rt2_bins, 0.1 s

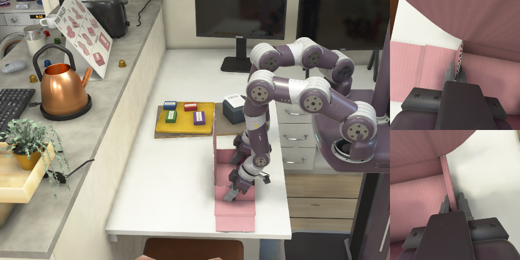R 431 -86 24, 48 -10 -87, -2 -99 11, 20. L 449 138 21, 51 1 -86, 2 -100 0, 7. Base. Camera 410 1380 1164, 10 -82 -56, -100 -8 -5

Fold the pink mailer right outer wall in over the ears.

0 128 128 128 128 128 128 201 128 128 128 128 128 128 175 128 128 128
